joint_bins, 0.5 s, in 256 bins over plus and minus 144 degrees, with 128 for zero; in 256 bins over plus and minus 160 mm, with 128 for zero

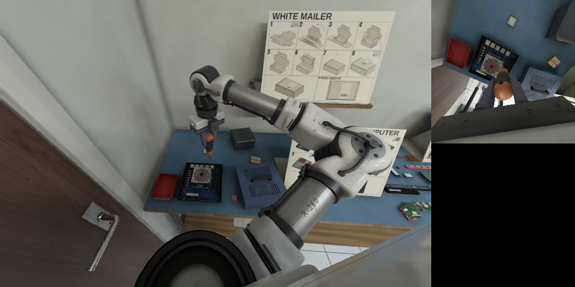R joints 77 104 -73 117 -70 98 23, 632 -108 244, 0 -1 -100, 35 -94 1, 31. Torso joints 677. Base. Head -16 45. Camera 248 -23 621, 68 -20 -71, -28 -96 0

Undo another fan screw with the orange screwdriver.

127 127 128 128 128 129 74 50 128 128 128 128 128 128
